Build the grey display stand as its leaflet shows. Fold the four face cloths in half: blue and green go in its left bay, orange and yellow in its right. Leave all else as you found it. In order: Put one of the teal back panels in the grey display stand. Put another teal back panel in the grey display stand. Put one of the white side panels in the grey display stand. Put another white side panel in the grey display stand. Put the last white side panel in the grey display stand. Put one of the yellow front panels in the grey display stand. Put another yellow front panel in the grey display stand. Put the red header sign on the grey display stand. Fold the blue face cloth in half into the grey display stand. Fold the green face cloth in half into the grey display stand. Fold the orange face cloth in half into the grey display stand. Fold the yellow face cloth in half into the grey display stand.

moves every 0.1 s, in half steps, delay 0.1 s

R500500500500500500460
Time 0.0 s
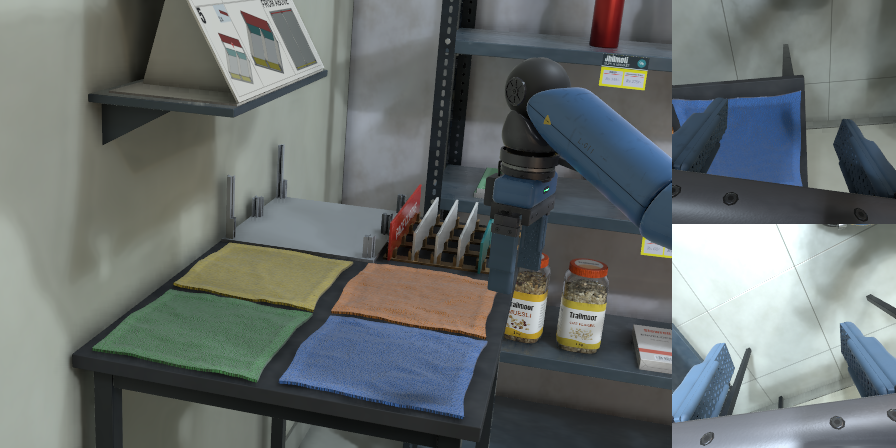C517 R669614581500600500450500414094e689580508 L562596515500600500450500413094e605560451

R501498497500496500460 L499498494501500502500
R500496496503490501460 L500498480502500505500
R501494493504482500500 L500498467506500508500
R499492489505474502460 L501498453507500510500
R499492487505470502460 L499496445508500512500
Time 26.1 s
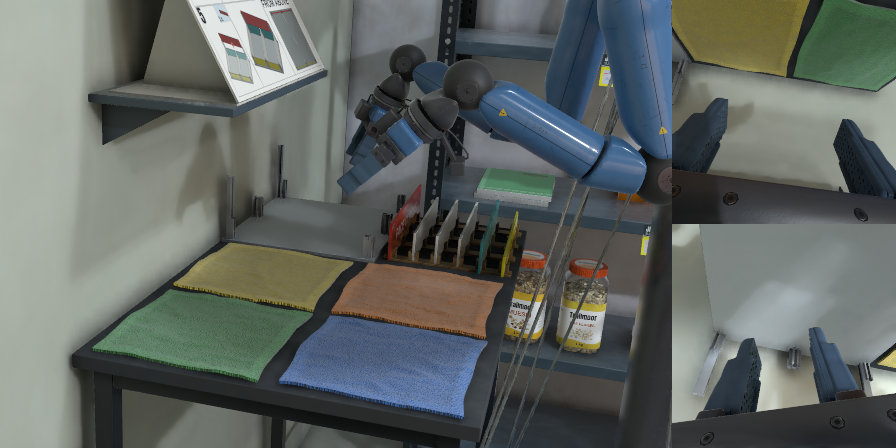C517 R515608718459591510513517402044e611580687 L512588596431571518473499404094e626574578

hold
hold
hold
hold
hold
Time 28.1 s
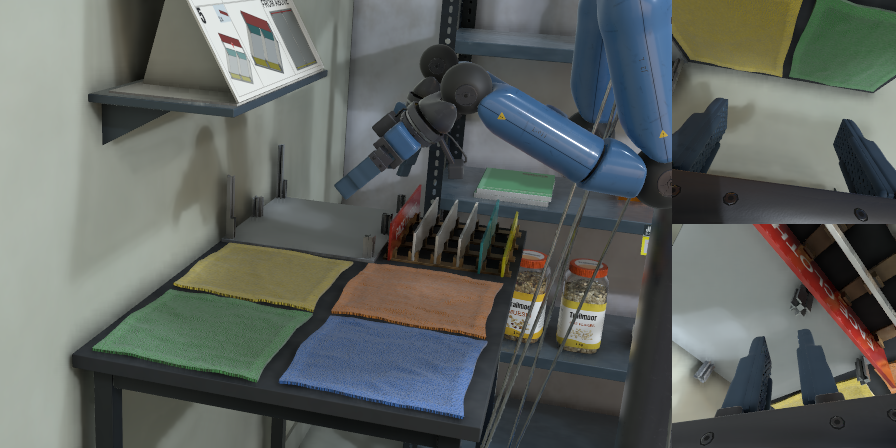C517 R538609700472596507567524430026e627580682 L511589593432571519473500404094e626574577

R550508470507472490500
R557510467504476489500
R563514465500478487500
R568516462498478486500
R572518460498478486500
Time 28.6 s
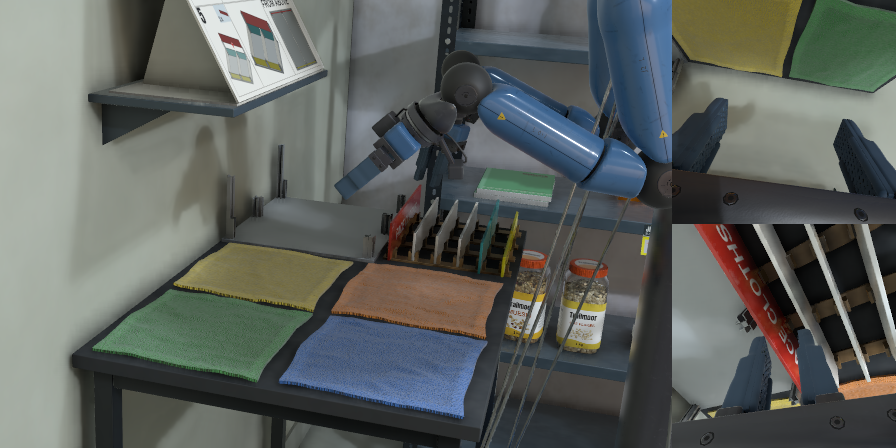C517 R553612691481598505585519450026e639579681 L511589593432571519473500404094e626574577

R574520460498480486500
R576520459498480486500
R576522459499480483500
R572520460498480486500
R558516469498484490500
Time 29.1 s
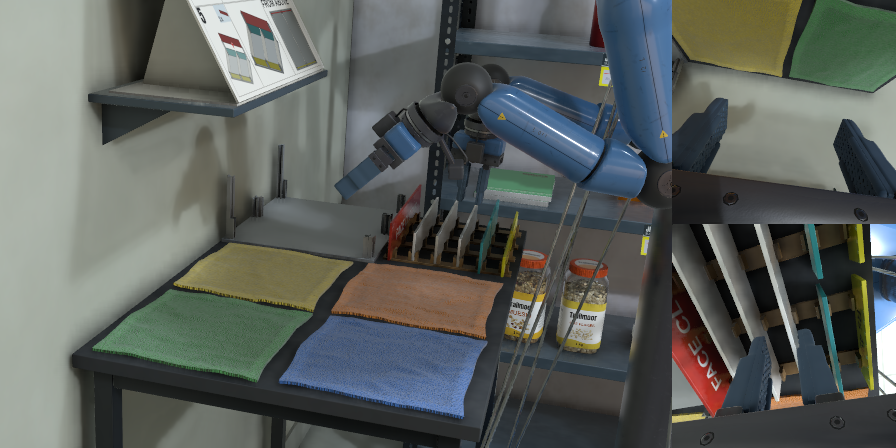C517 R574617680495600502595505468026e654574685 L511589593432570519473500404094e626574577

R541510479498490492500
R521506488499494494500
hold
hold
hold
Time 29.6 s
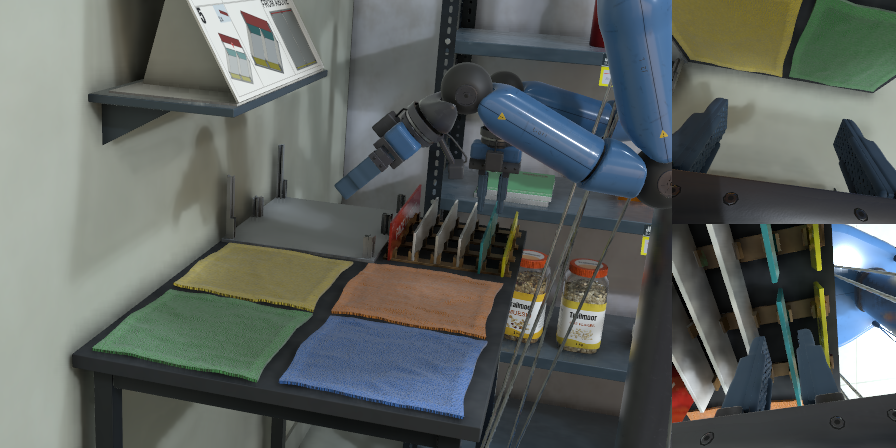C517 R582620676500600501597500475026e660572690 L511589593432571519473500404094e626574577

R499508498
R501518497
R500528496
R500534496498500501500
R500530496
